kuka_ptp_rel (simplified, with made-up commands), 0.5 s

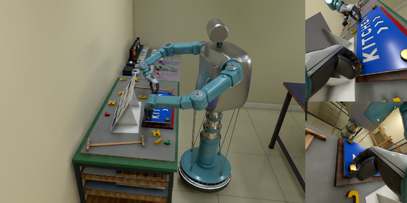R joints 80 46 -96 73 123 -81 -110, 437 -259 897, -2 2 -100, -64 77 3, 18, tips 17 31 124, 25 65 125, 6 62 124. L joints 73 29 -83 64 108 -55 -60, 550 115 896, 0 -3 -100, -14 99 -3, 18, tips 18 -31 124, 24 -64 125, 5 -63 125. Torso joints 350. Base. Camera 811 1461 1820, -18 -85 -50, -98 19 2

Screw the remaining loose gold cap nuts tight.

R: PTP_REL {A1 0.00, A2 0.06, A3 0.00, A4 0.06, A5 0.00, A6 0.02, A7 -0.01}
R: GRIP(2.9)
R: SET_thumb({thumb_x -1.3, thumb_y -0.4, thumb_z 0.3})
R: SET_middle({middle_x 0.4, middle_y 1.4, middle_z 1.0})
L: PTP_REL {A1 0.08, A2 -2.91, A3 1.45, A4 -5.60, A5 2.12, A6 -5.65, A7 -8.49}
L: GRIP(3.0)
L: SET_thumb({thumb_x -1.6, thumb_y 2.0, thumb_z 1.0})
L: SET_index({index_x -0.3, index_y -1.2, index_z 0.7})
L: SET_middle({middle_x 0.9, middle_y -1.7, middle_z 1.5})
